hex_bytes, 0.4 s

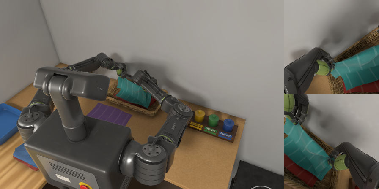R -13 862 1008, 0 100 9, 42 -8 91, 0, tips 16 43 122, 21 57 125, 5 58 124, -13 54 121, -28 56 110. L -161 854 1135, 8 100 3, -54 7 -84, 0, tips 16 -46 122, 21 -58 125, 3 -53 124, -13 -51 122, -27 -53 109. Base. Camera 971, -3 66 75, 100 5 0

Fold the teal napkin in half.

7F98037F9800800800FFF80080080080080080080080080080080080080080080080C805808800800800FFF800800800800800800800800800800800800800800800800800800
